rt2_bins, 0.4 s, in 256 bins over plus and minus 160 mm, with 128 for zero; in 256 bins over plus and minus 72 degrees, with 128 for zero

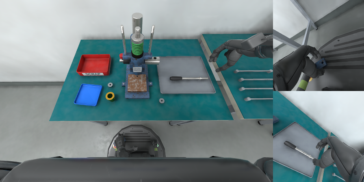R 441 -345 898, 0 0 -100, 100 1 0, 40, tips 15 19 125, 24 74 126, 6 75 125, -10 40 66, -21 39 60. L 124 120 277, 0 0 -100, -91 -41 0, 48, tips 14 -15 124, 24 -78 125, 6 -79 125, -10 -40 66, -21 -39 60. Base. Head 0 52. Camera 169 -2 1202, 43 0 -90, 0 -100 0

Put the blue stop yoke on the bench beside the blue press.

0 128 128 128 128 128 128 148 128 128 128 128 128 128 128 128 128 128 128 128 128 128 128 128 127 123 128 128 128 127 128 128 128 128 128 128 128 128 128 128 128 128 128 128 128 128 128 128 128 128
